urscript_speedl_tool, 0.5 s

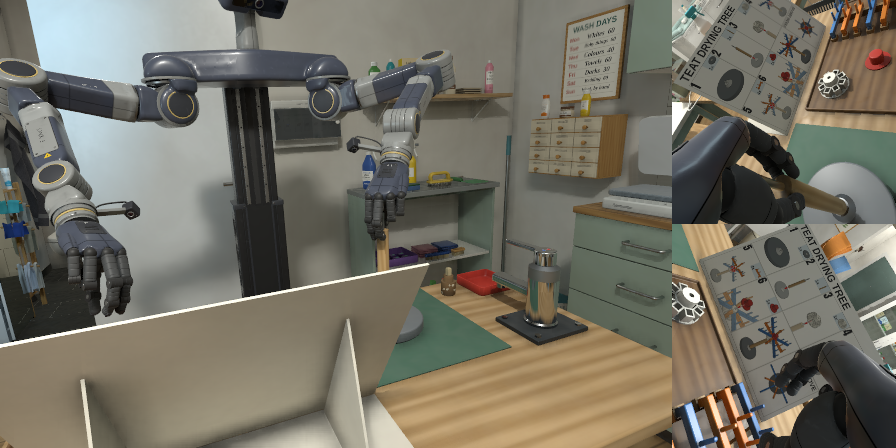R -365 237 541, 3 94 -35, 82 -23 -53, 46, tips 15 17 124, 24 77 125, 6 77 125, -10 40 66, -21 39 60. L 79 198 748, 0 100 1, 42 -1 91, 15, tips 17 -30 124, 24 -58 125, 6 -62 124, -10 -43 56, -22 -42 51. Base. Camera 402, -1 23 97, 100 5 0

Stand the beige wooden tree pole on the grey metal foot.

speedl(in_tool([0.000, 0.000, 0.000, 0.00, 0.00, 0.00]), a=5) # right
rq_move(133) # right
set_thumb([0.000, 0.000, 0.000]) # right
set_index([0.000, 0.000, 0.000]) # right
set_middle([0.000, 0.000, 0.000]) # right
set_ring([0.000, 0.000, 0.000]) # right
set_little([0.000, 0.000, 0.000]) # right
speedl(in_tool([0.000, -0.001, 0.000, 0.00, -0.01, 1.21]), a=5) # left
rq_move(254) # left
set_thumb([0.000, 0.000, 0.000]) # left
set_index([0.000, 0.000, 0.000]) # left
set_middle([0.000, 0.000, 0.000]) # left
set_ring([0.000, 0.000, 0.000]) # left
set_little([0.000, 0.000, 0.000]) # left
set_base([0.000, 0.000, 0.000])
